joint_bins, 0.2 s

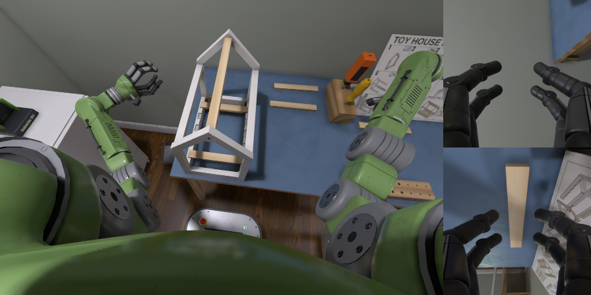R joints 31 36 40 28 20 -112 2, 583 -579 62, 2 -35 -94, 100 3 1, 44, tips 18 -30 147, 18 30 147, -18 30 146, -18 -30 146. L joints 42 6 34 62 118 -99 -49, 616 339 151, 76 -64 -1, 0 0 -100, 40, tips 18 28 146, 18 -28 146, -18 -28 147, -18 28 147. Torso joints 580. Base. Camera 96 7 645, 43 6 -90, 13 -99 0

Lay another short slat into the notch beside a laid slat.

127 131 121 125 122 134 133 90 128 128 128 128 128 128 128 128 128 128 128 128 128 128 128 128 128 128 128 81 128 128 128 128 128 128 128 128 128 128 128 128 128 128 128 128
